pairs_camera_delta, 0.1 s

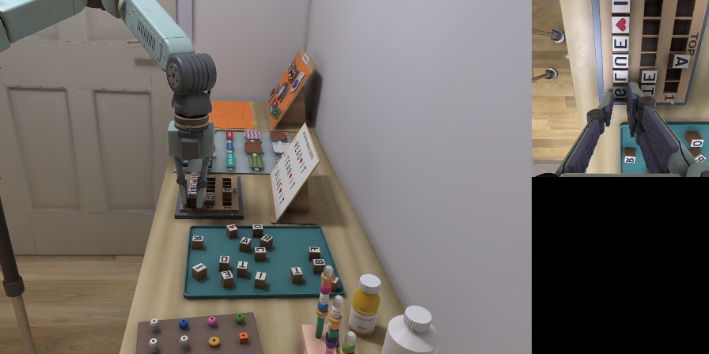R -148 35 920, -7 89 45, 99 2 10, 18. Base. Camera 493, 6 -89 -44

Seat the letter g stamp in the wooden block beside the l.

position x=+0 y=+3 z=+1 rotation rx=-0.1 ry=+0.0 rz=+0.1 grip=+10 | base forward=+0 left=+0 turn_left=+0.0
